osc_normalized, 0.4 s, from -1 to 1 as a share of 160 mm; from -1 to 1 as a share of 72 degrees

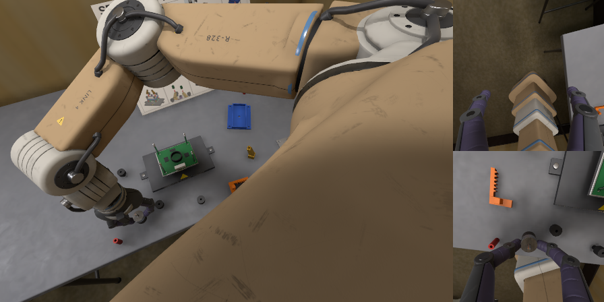R 319 -25 55, 0 0 -100, -41 -91 0, 21, tips 0 -19 146, 0 19 146. L 301 396 216, 0 0 -100, 75 -66 0, 126, tips 0 75 146, 0 -74 147. Base. Head -54 60. Camera 59 -51 619, 29 -41 -87, -81 -59 0

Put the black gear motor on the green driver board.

[-0.084, -0.509, 0.237, -0.001, -0.001, -0.030, 0.90, 0.000, 0.000, 0.000, 0.000, 0.000, 0.000, 0.000, -0.003, 0.001, 0.000, 0.000, 0.000, -1.00, 0.000, 0.000, 0.000, 0.000, 0.000, 0.000, 0.000, 0.000, 0.000, 0.000, 0.000]
